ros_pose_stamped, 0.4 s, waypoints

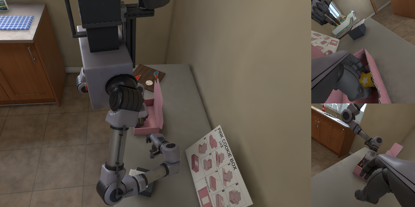R 171 -191 176, -20 21 -96, 3 98 20, 36, tips 15 21 124, 23 73 125, 5 73 125, -11 40 66, -27 38 59. L 181 72 47, 0 0 -100, -1 100 0, 37, tips 15 -19 124, 23 -73 125, 5 -71 125, -12 -42 59, -27 -39 54. Base. Camera -68 -754 1252, 25 60 -76, 95 -30 8
right_pose: {position: {x: 0.1708, y: -0.1909, z: 0.1761}, orientation: {x: -0.006, y: -0.989, z: -0.104, w: 0.103}}
right_gripper: {position: 0.0365}
right_thumb: {thumb_x: 0.0146, thumb_y: 0.0213, thumb_z: 0.1244}
right_index: {index_x: 0.0228, index_y: 0.0727, index_z: 0.1251}
right_middle: {middle_x: 0.0050, middle_y: 0.0729, middle_z: 0.1249}
right_ring: {ring_x: -0.0113, ring_y: 0.0401, ring_z: 0.0659}
right_little: {little_x: -0.0271, little_y: 0.0378, little_z: 0.0593}
left_pose: {position: {x: 0.1812, y: 0.0722, z: 0.0471}, orientation: {x: 0.004, y: -1.000, z: -0.002, w: 0.002}}
left_gripper: {position: 0.0374}
left_thumb: {thumb_x: 0.0148, thumb_y: -0.0193, thumb_z: 0.1243}
left_index: {index_x: 0.0228, index_y: -0.0726, index_z: 0.1252}
left_middle: {middle_x: 0.0050, middle_y: -0.0706, middle_z: 0.1252}
left_ring: {ring_x: -0.0116, ring_y: -0.0419, ring_z: 0.0594}
left_little: {little_x: -0.0274, little_y: -0.0386, little_z: 0.0539}
base: {forward: 0.0000, left: 0.0000, turn_left: 0.000}

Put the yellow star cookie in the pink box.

right_pose: {position: {x: 0.1710, y: -0.1906, z: 0.1760}, orientation: {x: -0.011, y: -0.990, z: -0.103, w: 0.099}}
right_gripper: {position: 0.0370}
right_thumb: {thumb_x: 0.0147, thumb_y: 0.0209, thumb_z: 0.1244}
right_index: {index_x: 0.0227, index_y: 0.0721, index_z: 0.1255}
right_middle: {middle_x: 0.0050, middle_y: 0.0725, middle_z: 0.1254}
right_ring: {ring_x: -0.0114, ring_y: 0.0401, ring_z: 0.0659}
right_little: {little_x: -0.0274, little_y: 0.0378, little_z: 0.0594}
left_pose: {position: {x: 0.1812, y: 0.0722, z: 0.0171}, orientation: {x: 0.008, y: -1.000, z: 0.000, w: 0.002}}
left_gripper: {position: 0.0238}
left_thumb: {thumb_x: 0.0159, thumb_y: -0.0257, thumb_z: 0.1235}
left_index: {index_x: 0.0228, index_y: -0.0684, index_z: 0.1245}
left_middle: {middle_x: 0.0050, middle_y: -0.0684, middle_z: 0.1245}
left_ring: {ring_x: -0.0115, ring_y: -0.0419, ring_z: 0.0593}
left_little: {little_x: -0.0272, little_y: -0.0387, little_z: 0.0539}
base: {forward: -0.0006, left: 0.0003, turn_left: 0.000}
